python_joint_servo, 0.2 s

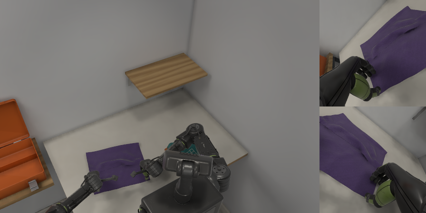R joints 78 23 -101 126 39 -101 116, 384 -49 28, 0 0 -100, 97 -23 0, 36, tips 15 22 124, 21 72 125, 4 73 125, -13 73 121, -28 75 109. L joints 87 60 -106 123 43 -54 66, 453 200 32, 1 0 -100, -97 25 -1, 36, tips 15 -21 124, 21 -72 125, 4 -72 125, -13 -73 122, -28 -75 109. Torso joints 366. Base. Camera -386 420 1429, 59 -41 -70, -54 -84 5
right.servo_j([1.370, 0.409, -1.758, 2.201, 0.688, -1.766, 2.027])
right.gripper.move(0.036)
right.move_thumb(0.015, 0.022, 0.124)
right.move_index(0.021, 0.072, 0.125)
right.move_middle(0.004, 0.073, 0.125)
right.move_ring(-0.013, 0.073, 0.121)
right.move_little(-0.028, 0.075, 0.109)
left.servo_j([1.511, 1.055, -1.855, 2.146, 0.743, -0.947, 1.144])
left.gripper.move(0.036)
left.move_thumb(0.015, -0.021, 0.124)
left.move_index(0.021, -0.072, 0.125)
left.move_middle(0.004, -0.072, 0.125)
left.move_ring(-0.013, -0.073, 0.122)
left.move_little(-0.028, -0.075, 0.109)
torso.move(0.366)
base.move(0.000, 0.000, 0.000)

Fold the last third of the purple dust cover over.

right.servo_j([1.351, 0.409, -1.778, 2.196, 0.649, -1.757, 2.039])
right.move_middle(0.004, 0.072, 0.125)
left.servo_j([1.487, 1.053, -1.859, 2.133, 0.724, -0.920, 1.145])
left.move_index(0.021, -0.073, 0.125)
left.move_little(-0.028, -0.074, 0.109)
